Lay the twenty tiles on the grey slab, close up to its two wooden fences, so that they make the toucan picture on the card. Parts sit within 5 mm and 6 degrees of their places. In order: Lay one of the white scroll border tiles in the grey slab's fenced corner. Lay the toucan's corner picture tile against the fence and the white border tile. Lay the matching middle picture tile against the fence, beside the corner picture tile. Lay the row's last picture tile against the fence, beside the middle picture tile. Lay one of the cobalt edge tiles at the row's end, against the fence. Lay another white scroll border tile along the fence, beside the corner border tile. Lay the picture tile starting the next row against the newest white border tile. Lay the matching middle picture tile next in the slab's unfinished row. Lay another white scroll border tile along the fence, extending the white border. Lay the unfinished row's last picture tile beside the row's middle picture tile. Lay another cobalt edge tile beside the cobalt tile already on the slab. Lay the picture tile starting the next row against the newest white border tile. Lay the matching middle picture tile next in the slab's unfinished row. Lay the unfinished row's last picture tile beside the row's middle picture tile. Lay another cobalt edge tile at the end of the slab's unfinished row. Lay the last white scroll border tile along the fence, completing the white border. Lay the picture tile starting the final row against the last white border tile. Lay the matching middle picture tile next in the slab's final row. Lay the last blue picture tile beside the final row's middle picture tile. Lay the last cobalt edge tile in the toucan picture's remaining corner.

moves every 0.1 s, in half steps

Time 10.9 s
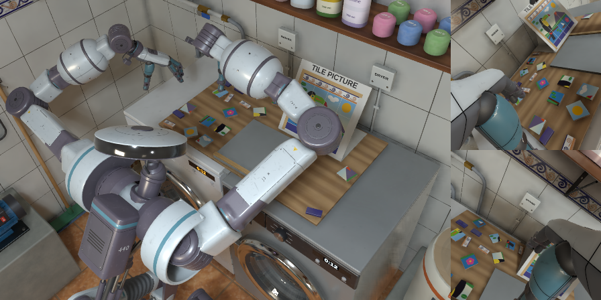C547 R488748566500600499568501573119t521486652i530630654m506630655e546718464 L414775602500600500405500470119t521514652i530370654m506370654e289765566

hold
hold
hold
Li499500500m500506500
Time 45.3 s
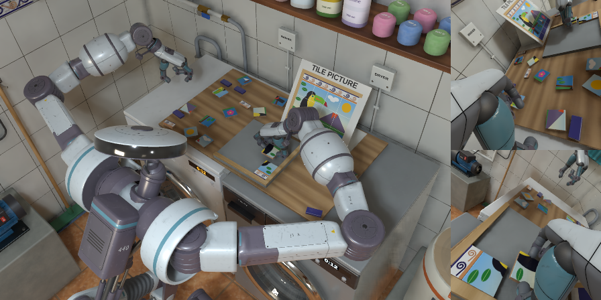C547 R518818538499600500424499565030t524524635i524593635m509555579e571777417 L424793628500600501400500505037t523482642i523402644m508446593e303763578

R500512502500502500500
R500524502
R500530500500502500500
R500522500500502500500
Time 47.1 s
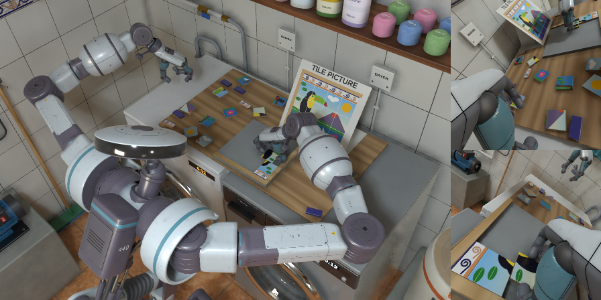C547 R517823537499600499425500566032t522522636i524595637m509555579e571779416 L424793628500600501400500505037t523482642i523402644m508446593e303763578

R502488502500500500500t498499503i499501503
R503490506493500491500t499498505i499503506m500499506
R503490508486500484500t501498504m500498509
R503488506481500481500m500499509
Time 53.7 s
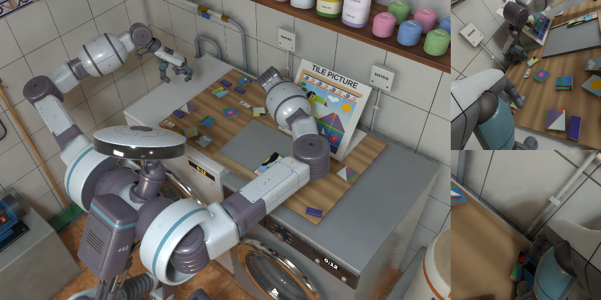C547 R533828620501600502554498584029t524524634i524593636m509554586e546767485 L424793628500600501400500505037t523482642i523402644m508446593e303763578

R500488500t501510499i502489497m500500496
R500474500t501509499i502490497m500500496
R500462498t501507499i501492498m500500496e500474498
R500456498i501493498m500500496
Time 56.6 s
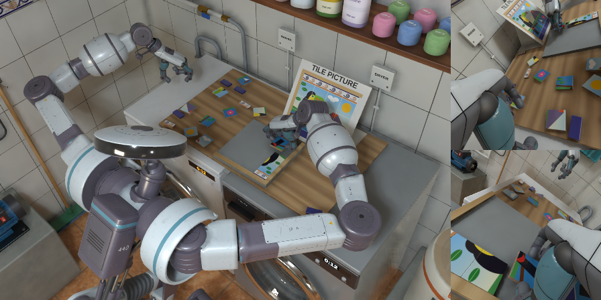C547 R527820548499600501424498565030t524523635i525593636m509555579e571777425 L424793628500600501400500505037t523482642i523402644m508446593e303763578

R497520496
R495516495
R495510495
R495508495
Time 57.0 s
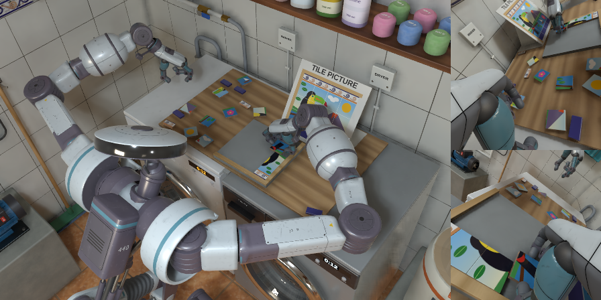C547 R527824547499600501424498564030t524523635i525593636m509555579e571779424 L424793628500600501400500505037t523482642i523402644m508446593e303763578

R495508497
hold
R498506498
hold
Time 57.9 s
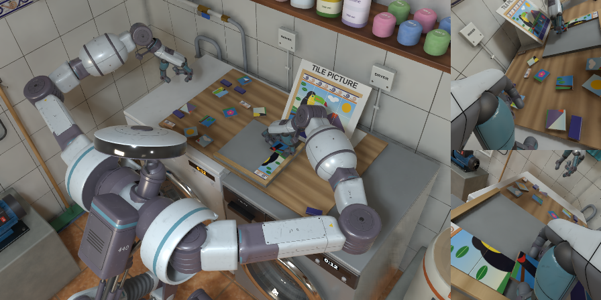C547 R526824547499600501424499564032t523522636i524594637m509555579e571779424 L424793628500600501400500505037t523482642i523402644m508446593e303763578

R500488500t498500502i500500503
R502488502500500498500t499499503i500501503
R503490506493500491500t499498505i499503506m500499505e499474520
R503490508486500484500t500498504i499503504m500500507e496460541
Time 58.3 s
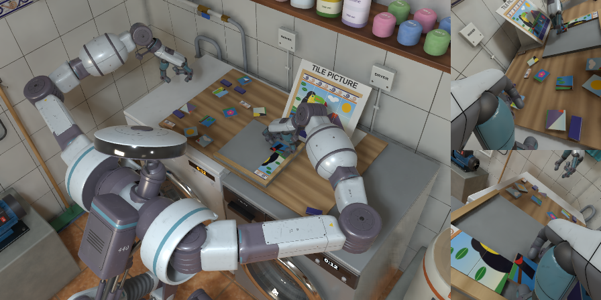C547 R527822547501600500424501564034t522521640i524596642m509555580e571777425 L424793628500600501400500505037t523482642i523402644m508446593e303763578

R505488505483500478500t500498502m500501509
R508490497483500480500t500499501m500500508
R516494486490500487500t501499501m500499506
R525498476495500495500
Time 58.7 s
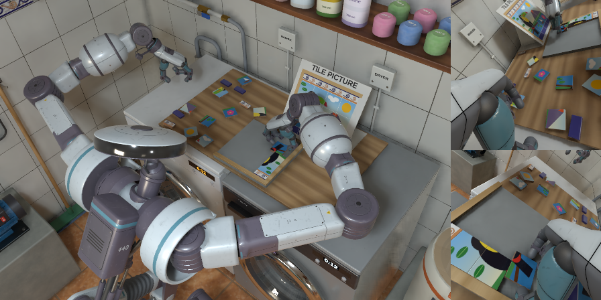C547 R528820546513599489424517563037t522519642i523598644m509554591e570770431 L424793628500600501400500505037t523482642i523402644m508446593e303763578

R525500474i499500500
R519500479
R510500488
R509500493
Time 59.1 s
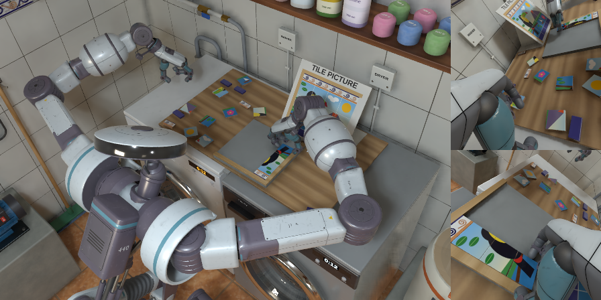C547 R533820542514598489425517563037t523519643i522598644m509554592e571771426 L424793628500600501400500505037t523482642i523402644m508446593e303763578

hold
hold
hold
R495498505t499496505i500498505
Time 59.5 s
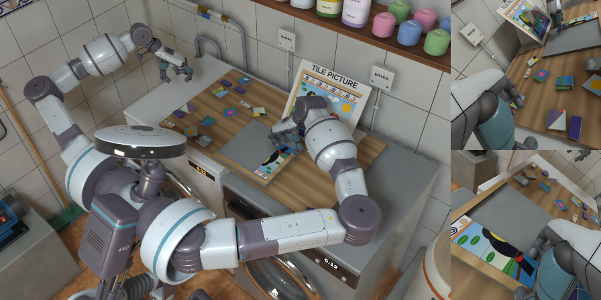C547 R533820542514598489425517563038t523519643i522600644m509554592e571771426 L424793628500600501400500505037t523482642i523402644m508446593e303763578

R489492510t499498505i500498506m500501501e498488512
R487474510i499501507e498480512
R490458503i499502503e499476506
R502462473502496502500i500502500e503486477
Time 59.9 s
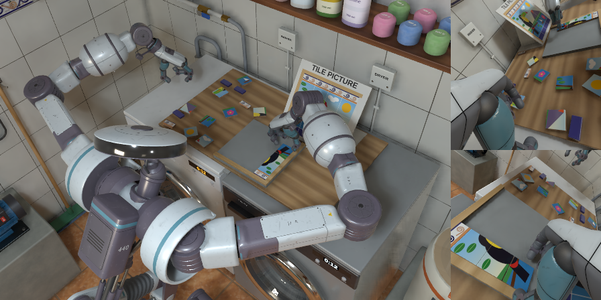C547 R531815543514598489425518563041t522517648i521600652m509555593e570768428 L424793628500600501400500505037t523482642i523402644m508446593e303763578

R515478439503492504500i500501498
R528482403503488506500t499498501
R533480382503486508500t500498501
R536480373503484510500e500506375
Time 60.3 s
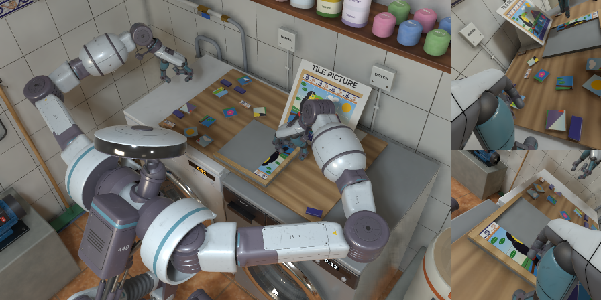C547 R535810527511599493420514558042t521516649i521601650m509555593e572769411 L424793628500600501400500505037t523482642i523402644m508446593e303763578

R538488371503484510500e493508370
R538494371503484510500e486506375
R536502371501484510500e480510376
R536510371501484510500e473510383
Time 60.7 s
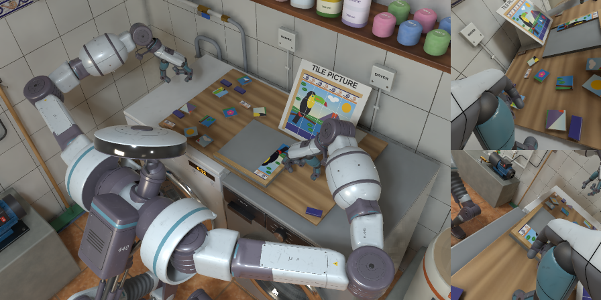C547 R542809502506600497413507549043t522515649i521601650m509555593e569770385 L424793628500600501400500505037t523482642i523402644m508446593e303763578

R536520373499484508500e469512385
R535526382499486508500e467508398
R529530397499488508500e467506412
R522524426499490506500
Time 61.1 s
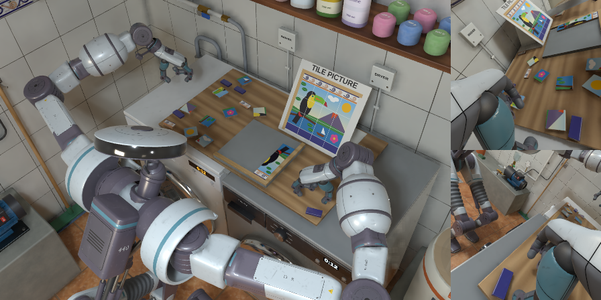C547 R548813479501600500409501541043t522515649i521601650m509555593e562772363 L424793628500600501400500505037t523482642i523402644m508446593e303763578

R515522449499492504500
R506516475
hold
hold
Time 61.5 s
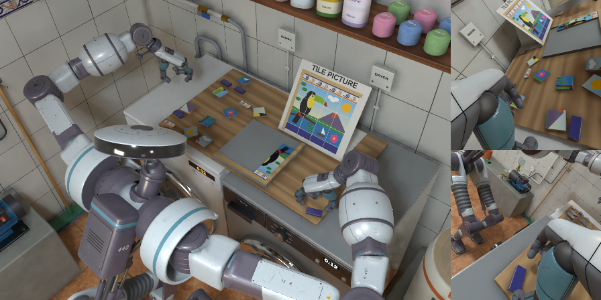C547 R550816472499600499407499538043t522515649i521601650m509555593e560772358 L424793628500600501400500505037t523482642i523402644m508446593e303762578

hold
hold
R501518504500498500500
R499534506500494502500
R497542507
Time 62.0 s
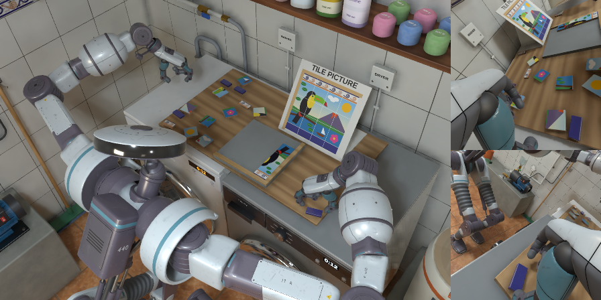C547 R550818472499600499407499537043t522515649i521601650m509555593e560773359 L424793628500600501400500505037t523482642i523402644m508446593e303762578

R499534504
R500526500
R500520498
hold
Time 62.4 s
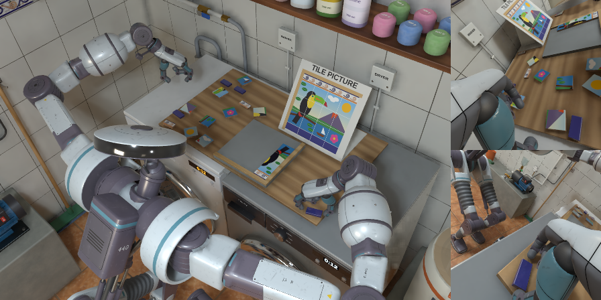C547 R549824473498600499406498535043t522515649i521601649m509555593e560775360 L424793628500600501400500505037t523482642i523402644m508446593e303762578

R500510500
hold
Rt497500500
Ri500500501
R500514500t501503494i501496495
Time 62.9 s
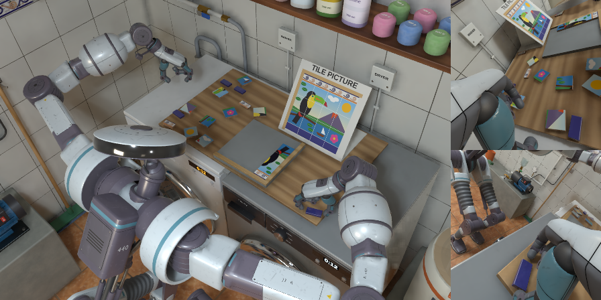C547 R549825473497600500406497535043t520515649i521601649m509555593e560775359 L424793628500600501400500505037t523482642i523402644m508446593e303762578

R500526500t502505491i502495492
R500534500t502504495i502494492
R498536498t500501503i502493492
R496536499i502493494
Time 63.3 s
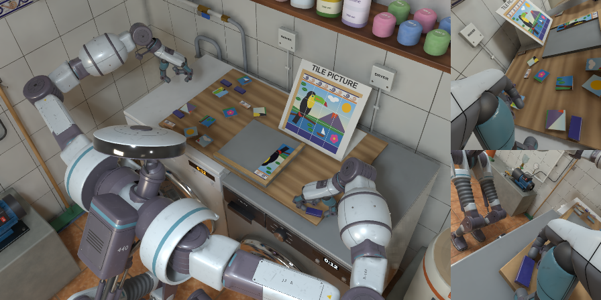C547 R550827473500600499407500536038t521516644i524594638m509555593e560775359 L424793628500600501400500505037t523482642i523402644m508446593e303762578

R496540501i501495496
R498544502t501500503i501496499
Ri501496500
Ri501495500
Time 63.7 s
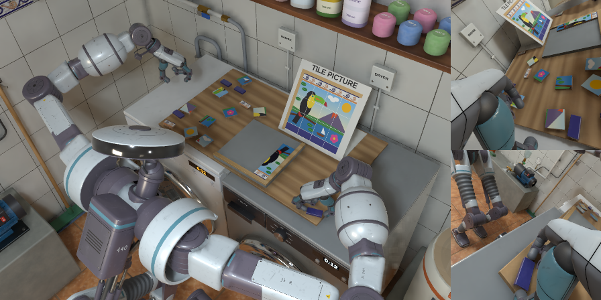C547 R549827473504600498407504536037t521514644i525588635m509555593e560775360 L423793628500600501400500505037t523482642i523402644m508446593e303762578

R502542500502498512500t501507500i500498499
Rt501509498i500498499m500500498
R500536500t502511496i500497499m500500497
R496518501m500499496
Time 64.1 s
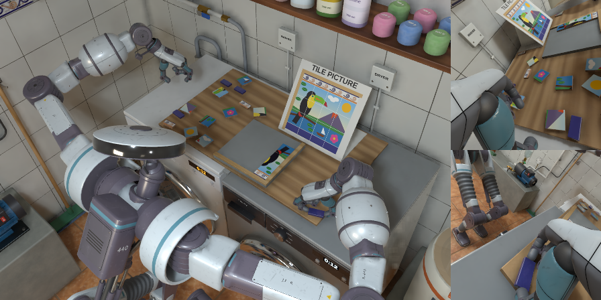C547 R550828473504600499407504536034t522516641i525587634m509555591e560775359 L424793628500600501400500505037t523482642i523402644m508446593e303762578

R494498501m500500496
R494484501t501508500m500500497
R494472501
R494462501t500510498m500500499e500488498
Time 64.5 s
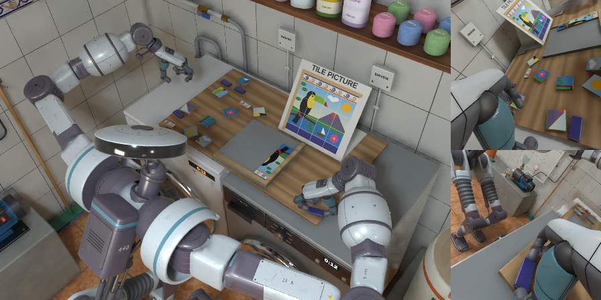C547 R550825473499600499406499535034t523517641i525587635m509555587e560775359 L424793628500600501400500505037t523482642i523402644m508446593e303762578

R495454507t500510498m500500498e503484504
R494460529500504502500i501494498m500500497
R490468558500508500500m500500497
R481472592500512500500t500509499i501492498m500500497
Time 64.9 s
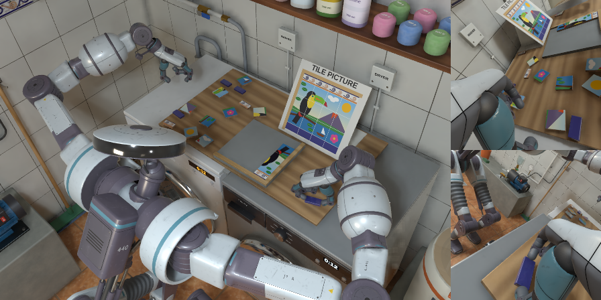C547 R548817480499600499408499538033t522518640i525588635m509555584e562773364 L424793628500600501400500505037t523482642i523402644m508446593e302762578

R476472613500512500500t500510499m500501497e534498596
R474478625500514500500m500501497e534494606
R474484627500516500500i501492497m500501497e528494609
R472490627502516500500t501510498e522496608
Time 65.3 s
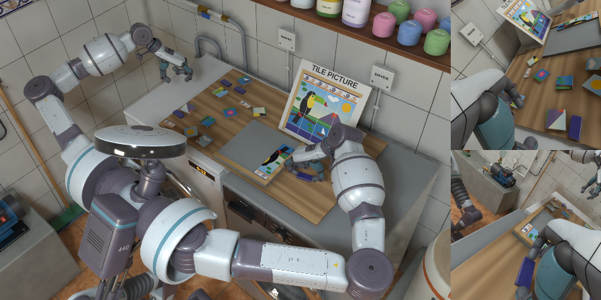C547 R543813505498600498412499547033t522518640i525588635m509556580e569773385 L424793628500600501400500505037t523482642i523402644m508446593e303763578

R472494625504516499500e516498609
R474502625502516500500e512500607
R474506627502516500500e507500604
R474512627502516500500e502502609
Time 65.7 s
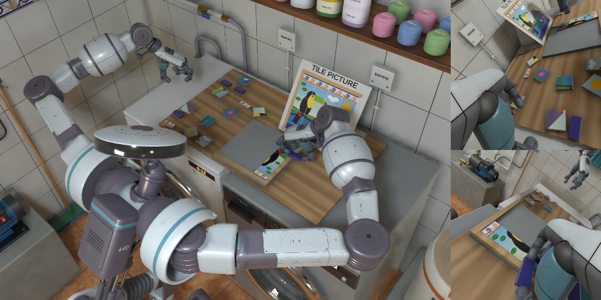C547 R538813530498600498417499556033t522518640i525588635m509556579e572772407 L424793628500600501400500505037t523482642i523402644m508446593e303763578

R473518623504516499500e497504604
R476522615504514499500e493506592
R478524600504514497500e491506580
R485518577502510498500e491504564
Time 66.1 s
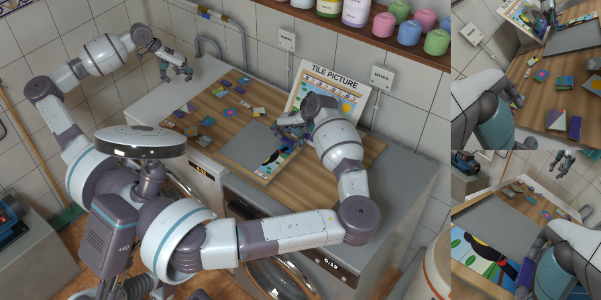C547 R534817549498600499423499563033t522519640i525588635m509556579e571773427 L424793628500600501400500505037t523482642i523402644m508446593e303763578

R489512552502506500500e492504544
R496504527504504499500
hold
hold
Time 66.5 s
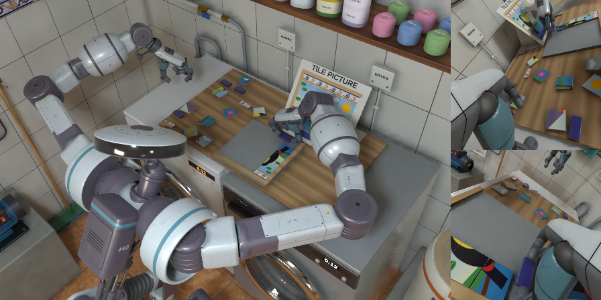C547 R533819556498600500425499566033t522519640i525588635m509556579e570774433 L424793628500600501400500505037t523482642i523402644m508446593e303763578

hold
hold
R506510501
R510520501
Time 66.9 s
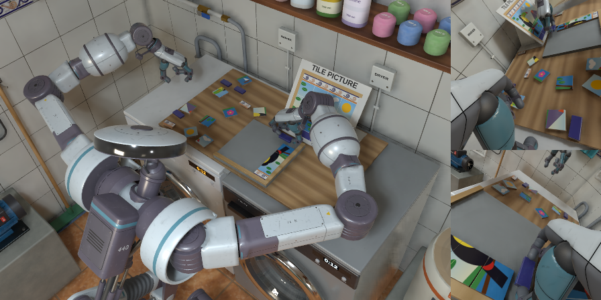C547 R533820556498600500425499566033t522519640i525588635m509556579e570774432 L424793628500600501400500505037t523482642i523402644m508446593e303763578

R508526499
R502522498
R495516495
R493510493
